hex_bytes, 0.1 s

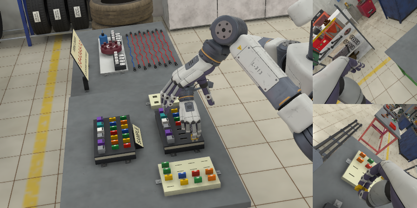R 74 961 1444, 0 100 -1, 13 -1 -99, 4, tips 15 36 124, 24 55 125, 6 56 125, -10 41 57, -21 40 52. L 38 557 985, 0 100 0, 100 0 3, 96, tips 15 12 123, 21 -106 124, 4 -106 125, -13 -107 122, -28 -104 102. Base. Camera 1922, -4 49 87, 100 8 0

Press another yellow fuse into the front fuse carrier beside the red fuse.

7AD6937F8800800800FFF800800800800800800800800800800800800800800800800800800800800800000800800800800800800800800800800800800800800800800800800
